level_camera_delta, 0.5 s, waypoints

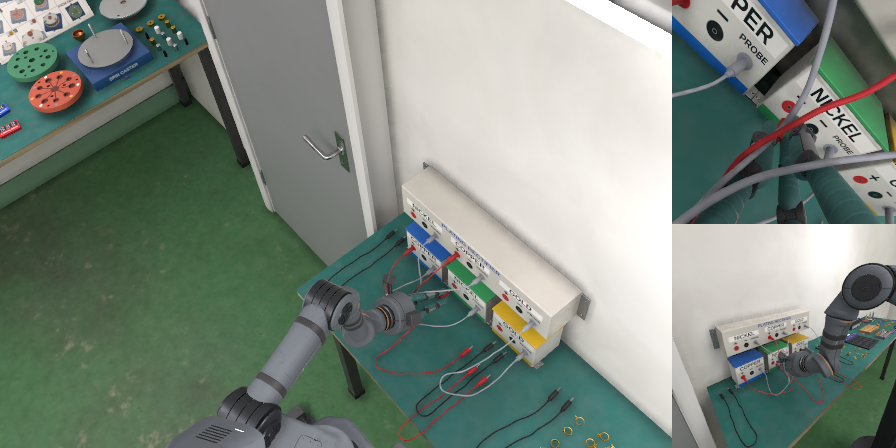R 48 1699 976, 71 48 52, 39 -88 28, 15. Base. Camera 2564, -11 80 59, 99 14 0

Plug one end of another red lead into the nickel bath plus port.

R501502504500500500485 B500500500
